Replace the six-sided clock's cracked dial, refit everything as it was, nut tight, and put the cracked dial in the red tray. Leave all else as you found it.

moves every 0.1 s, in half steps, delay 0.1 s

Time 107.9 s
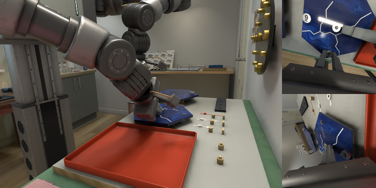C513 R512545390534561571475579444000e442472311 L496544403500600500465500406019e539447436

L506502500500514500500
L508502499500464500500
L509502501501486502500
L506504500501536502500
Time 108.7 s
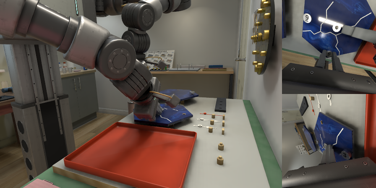C513 R512545390534561571475579444000e442472311 L496544403500600500465500406019e539446436

L508502499501534502500
L508502499499492503500
L506502500498476501500
L506504500
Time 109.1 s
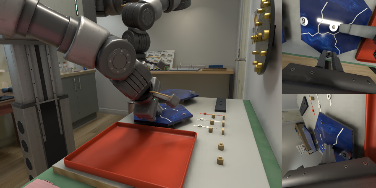C513 R512545390534561571475579444000e442472311 L496544403500600500455500411019e539446436

hold
L506504500501500502500
hold
hold
L508488499
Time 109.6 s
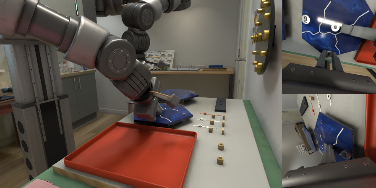C513 R512545390534561571475579444000e442472311 L496544403500600500457500410019e539446436

L511476507
L518476534502496499500
R501540502 L528488567502492499500
R501530502 L537496593502490499500
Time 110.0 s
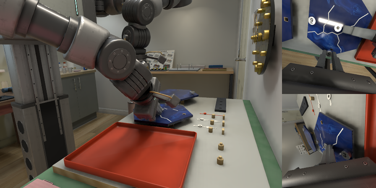C513 R512545390534561571475579444000e442472311 L497539407501600500458500409019e540443438

R499514503 L541500604502490499500e533490588
R496496495 L540502609501490497500
R490478484495502504500 L537502606501490497500
R480456462498504505500 L532500610503488497500
